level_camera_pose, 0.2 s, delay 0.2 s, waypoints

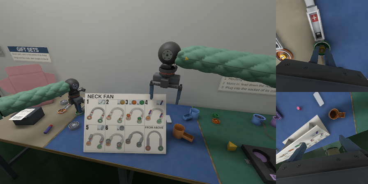R 124 284 476, 0 100 0, 92 0 -38, 110. L -441 524 709, 0 100 0, 84 0 -54, 20. Base. Camera 550, 0 46 89, 100 0 0
R531571369500600500592500462110 L390631427500600500584500446020 B500500500

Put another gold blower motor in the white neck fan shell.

L390633427500600500583500445000
